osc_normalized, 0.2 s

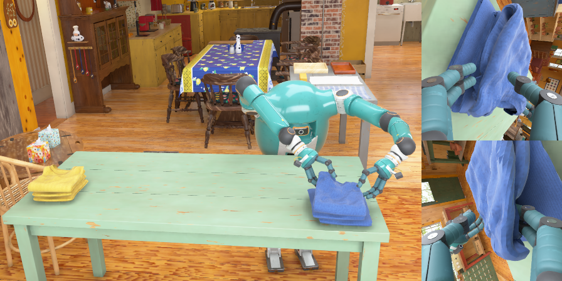R 713 -23 893, 57 57 -60, -40 -44 -80, 49, tips 0 -34 146, 12 32 147, -12 33 147. L 757 106 863, 27 -75 -61, 21 -57 79, 48, tips 0 33 145, 12 -31 146, -12 -32 146. Base. Camera 2243 -514 1661, -94 3 -35, 5 100 -4

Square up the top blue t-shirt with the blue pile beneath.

[-0.029, -0.036, -0.025, 0.000, 0.000, 0.000, 0.22, 0.000, 0.000, 0.000, 0.000, 0.000, 0.000, 0.000, 0.000, 0.000, 0.000, 0.000, 0.000, 0.000, 0.000, 0.000, 0.23, 0.000, 0.000, 0.000, 0.000, 0.000, 0.000, 0.000, 0.000, 0.000, 0.000, 0.000, 0.000]
